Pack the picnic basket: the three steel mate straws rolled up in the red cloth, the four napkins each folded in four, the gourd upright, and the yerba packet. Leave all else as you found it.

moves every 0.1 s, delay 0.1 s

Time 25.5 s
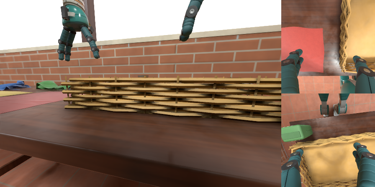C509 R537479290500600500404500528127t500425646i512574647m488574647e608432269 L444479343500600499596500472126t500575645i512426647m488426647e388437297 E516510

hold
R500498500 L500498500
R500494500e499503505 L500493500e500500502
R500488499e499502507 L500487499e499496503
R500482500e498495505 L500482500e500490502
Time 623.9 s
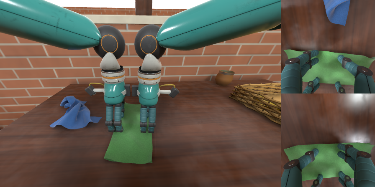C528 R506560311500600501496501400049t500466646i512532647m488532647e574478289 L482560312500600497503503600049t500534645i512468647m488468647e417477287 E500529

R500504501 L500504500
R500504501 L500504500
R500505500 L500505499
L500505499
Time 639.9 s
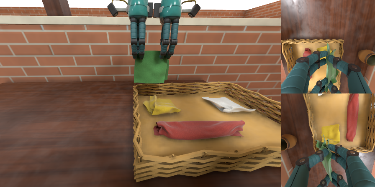C528 R521509340500600501502500400000t500493643i512507645m488507645e574453289 L498509340500600500499500600000t500507643i512491645m488491645e440454291 E500529

B500467501
B499468501
B499469500
B499470500
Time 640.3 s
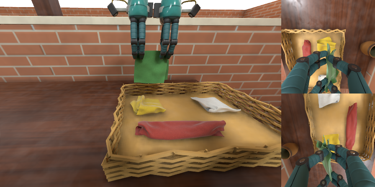C528 R521510340500600500502500400000t500493643i512507645m488507645e574453289 L498509340500600500499500600000t500507643i512491645m488491645e440454291 E500529

B500471501
B500472501
B500474501
B499476501
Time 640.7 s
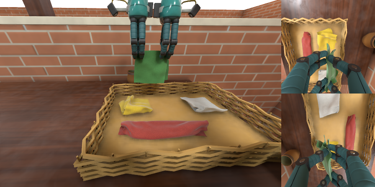C528 R521509340500600500502500400000t500493643i512507645m488507645e574453289 L498509340500600500499500600000t500507643i512491645m488491645e441454291 E500529

B499478500
B500479500
B500481501
B500483501
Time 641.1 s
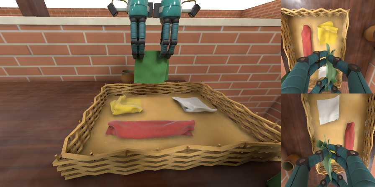C528 R521509340500600501502501400000t500493643i512507645m488507645e575453289 L498509340500600500499500600000t500507643i512491645m488491645e441454291 E500529

B500484500
B499486500
B499488500
B500490500
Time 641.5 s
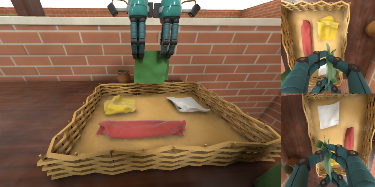C528 R521509340500600500502500400000t500493643i512507645m488507645e575453289 L498509340500600500499500600000t500507643i512491645m488491645e441454291 E500529

B500492500
B500494500
B500496500
B500497500
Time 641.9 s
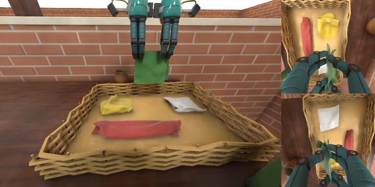C528 R521509340500600500502500400000t500493643i512507645m488507645e575453289 L498509340500600500499500600000t500507643i512491645m488491645e442454291 E500529

hold
hold
hold
hold
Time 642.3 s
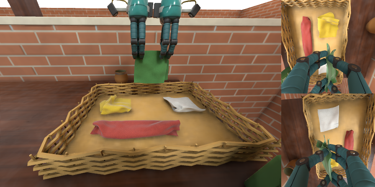C528 R521509340500600500502500400000t500493643i512507645m488507645e576453289 L498509340500600500499500600000t500507643i512491645m488491645e442454291 E500529

hold
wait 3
R499504502 L499504502
R498508504 L498508503
R497513506501500500500 L497513505501499500500
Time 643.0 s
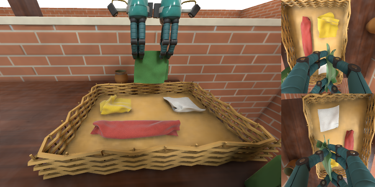C528 R521510341500600501502501400000t500493643i512507645m488507645e575454289 L498510340500600500499500600000t500507643i512491645m488491645e442454291 E500529

R496515507 L496515507502499500500
R496516508501500500500 L496517508
R496517509502499500500 L496517509502500500500
R497517510502499500500 L497517509502499500500
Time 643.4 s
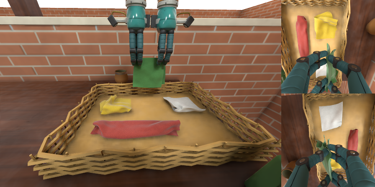C528 R520516344500600502502502400000t500493643i512507645m488507645e573457290 L496516343500600502498498600000t500507643i512491645m488491645e442458291 E500529

R498516510503500500500 L498516509503499500500
R499516510505500500500 L500516510505500500500
R500516511507500501500 L500516511507500500500
R500515511509500501500 L500515511508500500500
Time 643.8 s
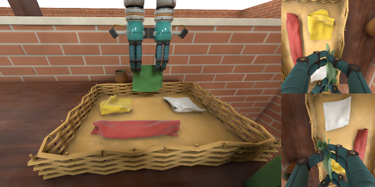C528 R519524348500600506503506400000t500493643i512507645m488507645e571462291 L495524347500600507497493600000t500507643i512491645m488491645e442462291 E500529

R500515510509500500500 L499515510509500500500
R500517505510500500500 L499517505510500500500
R500517499511500500500e515502497 L500517499511500500500e486502500
R501516492511500501500 L500515492511500500500e484499499
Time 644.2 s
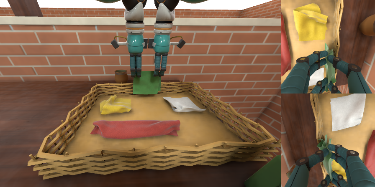C528 R519531352500598520503520402000t500493643i512507645m488507645e574465290 L495531351499598520497480598000t500507643i512491645m488491645e439465291 E500529

R501514487509500501500 L501514486510500500500
R501514484506500500500 L500514484506500500500
R500513484503500500500 L500514485503500500500
R500513486502500500500 L500513486502500500500
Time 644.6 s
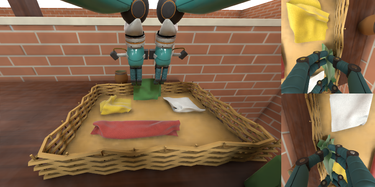C528 R519537348499594533503533406000t500493643i512507645m488507645e581466288 L495537347499594533497466594000t500507643i512491645m488491645e433466291 E500529

R501513486 L500513485
R501513486 L500513486
R501513486499500500500 L501513487499500500500
R501514486498500500500 L501514486498500500500
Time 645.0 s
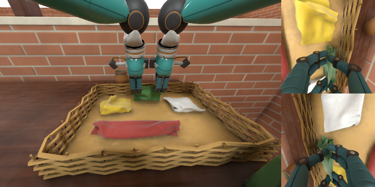C528 R519543341499594535503535406000t500493643i512507645m488507645e584468288 L496543340499594535497465593000t500507643i512491645m488491645e430468291 E500529

R501514487498500500500 L500514486498500500500
R500514487497500500500 L500514487497500500500
R500515487497500500500 L500514488497500500500
R500515488497500500500 L500515487497500500500
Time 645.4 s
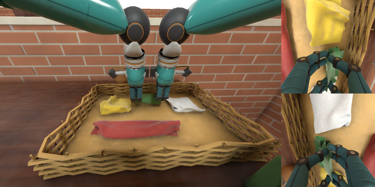C528 R519549335499595532503532405000t500493643i512507645m488507645e585471287 L496549334499595532497468595000t500507643i512491645m488491645e430471290 E500529

R500514489497500500500 L500515488497500500500
R501512491497500500500 L500512491497500500500
R501509493 L500508494
L500504497
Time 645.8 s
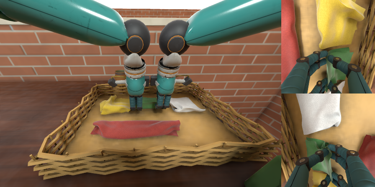C528 R519555330499596528503528404000t500493643i512507645m488507645e586475287 L496555329499596528497472596000t500507643i512491645m488491645e429475290 E500529

R500501499
hold
hold
R500502499499500499500 L500502499499500500500
R500504498498500499500i500494498 L500503498498500500500
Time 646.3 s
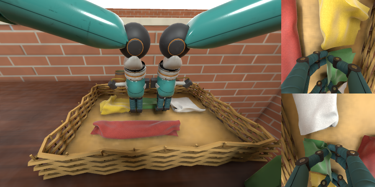C528 R519557329499596528503528404000t500493643i512507645m488507645e586475286 L496557328499596528497472596000t500507643i512491645m488491645e429476290 E500529

R500504497497500500500t500505498i500495498m500496498 L500503497497500500500
R500502497496501500500t500504499i500496499m500497499 L500503497496500500500
R500501499495501500500t500501499i500499499m500499499 L500502498496500500500t500497499i500504499m500504499
R500500500496500500500t500496501i500504500m500504500 L500500499495500499500t500504501i500497500m500498500
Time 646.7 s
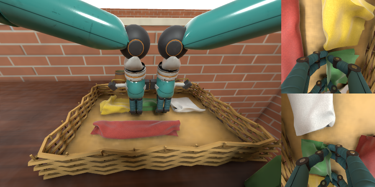C528 R519558328500597523503523403000t500493643i512507646m488507645e585476287 L496558327499597523497477597000t500507643i512491645m488491645e430476290 E500529

R500499500496500500500t500488502i500511501m500511501 L500499500495500500500t500512503i500491501m500491501
R500497499496500500500t500491502i500507501m500508501 L500498500496500500500t500510503i500493501m500493501
R499496499496500500500t500488502i500511501m500511501 L500496499496500500500t500512502i500490501m500490501
R500495499495500500500t500495501i500505501m500505501 L499495499496500500500t500505500i500495500m500496500
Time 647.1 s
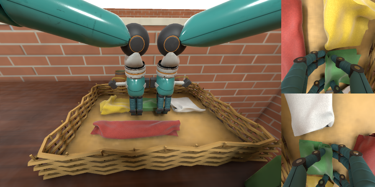C528 R519557327500599516503516401015t500484645i512515646m488515646e584476287 L496557327500599516497484599016t500517645i512484646m488484646e430477290 E500529

R500493497495500500500t500493500i500508500m500507500 L500493498496500500500t500507500i500493500m500493500
R500491496496500500500t500496500i500504500m500504500 L500491496496500500500t500503500i500496500m500496500
R500492497497500500500t500495500i500505500m500505500 L500492497497500500500t500504500i500495500m500495500
R500494498 L500494498498500500500e500494501
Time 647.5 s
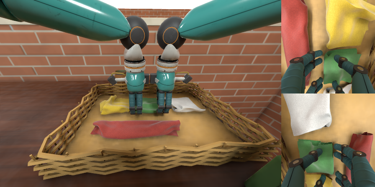C528 R519554326500600510503510401030t500476646i512523647m488523646e583475287 L496554325500599510497490599030t500524646i512477646m488477647e430476290 E500529

L500497499
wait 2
L500500500
R500499500 L500499500t500501500
R499494499498500500500e498493501 L500495499499500500500
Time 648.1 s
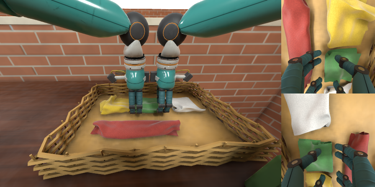C528 R519553326500600509503509400035t500474646i512525647m488525647e584474287 L496553325500600509497491600034t500526645i512475646m488475647e430474290 E500529

R499488498497499500500t500499500i500501500m500501500 L500488499497500500500t500501500i500499500m500499500
R500480499497499500500 L500480499496500500500t500501500
R500475499496500500500t500499500m500501500 L500475500496500500500m500499500
R500473501496500499500 L500473501497500500500
